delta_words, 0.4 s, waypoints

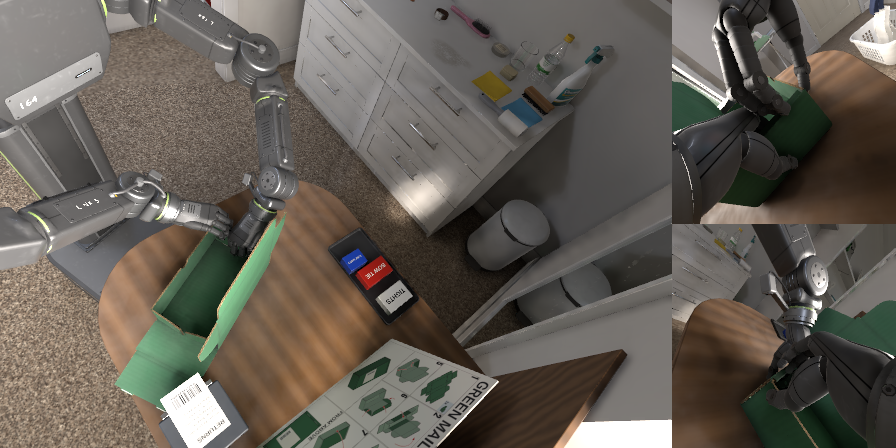R -104 812 416, 34 94 1, 94 -34 4, 31, tips 13 17 104, 18 60 105, 3 62 103, -10 59 102, -23 62 92. L -50 866 394, -6 99 -10, 56 12 82, 3, tips 13 -28 104, 17 -45 105, 4 -43 104, -10 -41 103, -22 -40 91. Base. Camera 888, 19 86 48, 98 -22 0

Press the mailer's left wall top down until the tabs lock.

R right 1 down 20 near 1 tipleft 2 close 23t502522495i499490498m500494500r499497500l500496500 L down 2 near 1 tipaway 0 close 3t501467483i500518491m500513492r501505498l501502499 B500500500
